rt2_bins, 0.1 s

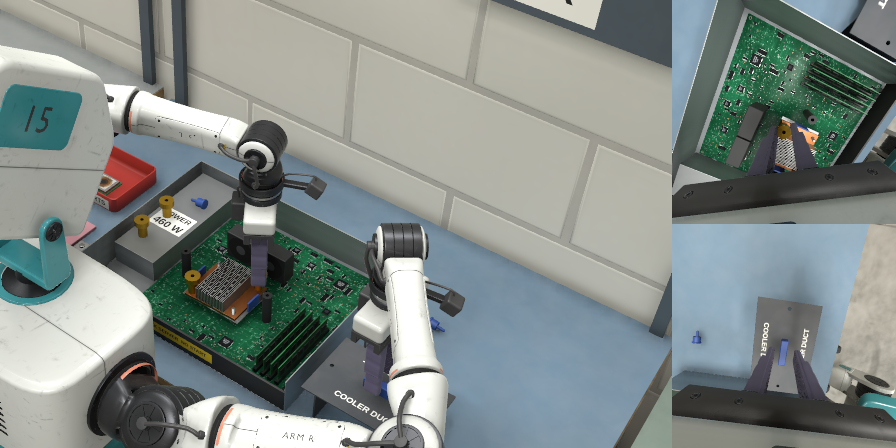R 378 -356 81, 0 0 -100, -100 -3 0, 35. L 455 -68 56, 0 0 -100, -81 -58 -1, 24. Base. Camera -529 -819 1265, 64 40 -66, 58 -81 7

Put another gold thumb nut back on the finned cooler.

0 128 128 128 128 128 128 186 128 128 128 128 128 87 255 128 128 128
